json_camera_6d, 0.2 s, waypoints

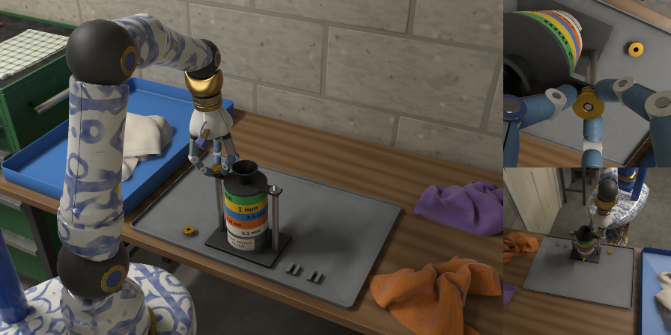R -74 -2 1239, 9 83 55, -80 -27 54, 22, tips 0 -18 146, 19 5 145, -12 14 146. Base. Camera 912, -3 -81 -58
{"arm": {"position": [-0.074, -0.002, 1.239], "rotation": [-0.599, 0.489, -0.634, -0.795, -0.271, 0.542], "gripper": 0.022, "thumb": [0.000, -0.018, 0.146], "index": [0.019, 0.005, 0.145], "middle": [-0.012, 0.014, 0.146]}, "base": [0.000, 0.000, 0.000]}

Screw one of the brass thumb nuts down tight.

{"arm": {"position": [-0.075, -0.002, 1.239], "rotation": [-0.760, 0.413, -0.501, -0.643, -0.374, 0.668], "gripper": 0.006, "thumb": [0.000, -0.004, 0.139], "index": [-0.002, 0.004, 0.137], "middle": [-0.002, -0.004, 0.137]}, "base": [0.000, 0.000, 0.000]}
